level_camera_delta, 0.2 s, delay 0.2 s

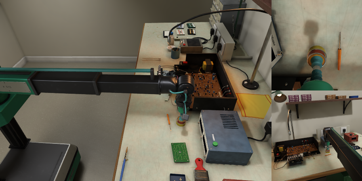R 170 692 646, 0 100 0, -99 0 -13, 40. Camera 721, -4 62 78, 100 6 0

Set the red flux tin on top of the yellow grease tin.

R498485500500500497500
